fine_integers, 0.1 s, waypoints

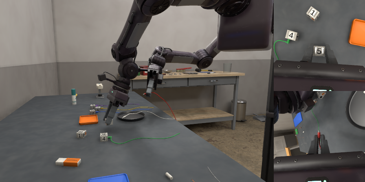R 364 249 131, -25 75 -61, 38 -50 -78, 6. L 442 421 45, 22 36 -91, 84 -54 -1, 29. Camera -85 935 277, 59 -79 -16, -80 -60 -1
36448,24850,13104,-21462,-5797,641,578,44249,42112,4518,-25223,-13752,-5571,2910

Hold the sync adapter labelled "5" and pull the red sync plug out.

36423,24817,13047,-21475,-5804,625,44,44243,42155,4354,-25265,-13791,-5637,35
